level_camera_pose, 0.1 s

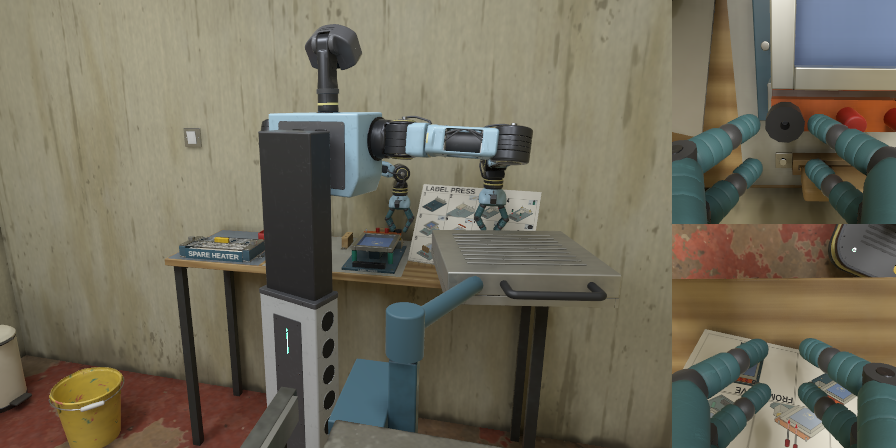R 491 396 1466, 0 100 0, -96 0 27, 21, tips 19 -18 131, 19 18 131, -19 18 131, -19 -18 131. L 244 480 1818, 0 100 0, -96 0 27, 32, tips 19 24 131, 19 -24 131, -19 -24 131, -19 24 131. Base. Camera 1426, 0 25 97, 100 2 0
R623599617500600500404500527021t500500500i500500500m500500500r500500500 L561620704500600500404500527032t500500500i500500500m500500500r500500500 B500500500

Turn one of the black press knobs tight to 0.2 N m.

R623599617500600500404500527020t500501500r500501500 L561620704500600500404500527028t499495500i500505500m500502500r500495500
